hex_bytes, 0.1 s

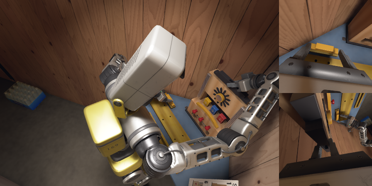R 463 614 530, -26 76 59, -91 1 -41, 24. L 195 948 706, 67 67 31, 41 1 -91, 91. Base. Camera 1018, -1 79 61, 100 1 0

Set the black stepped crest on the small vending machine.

8287FF82E800800800FFF8008008008008008002B1800800800
